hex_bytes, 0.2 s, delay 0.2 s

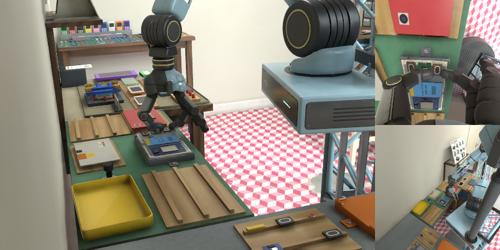R -75 410 1147, 0 100 0, 96 0 29, 12, tips 0 -19 158, 30 104 172, 0 16 161, -30 105 171. Base. Camera 442, -1 33 94, 100 4 0

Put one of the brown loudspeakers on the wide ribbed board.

7FE7FF7E9800800800FFF800800800800800800800800800800800800800800800
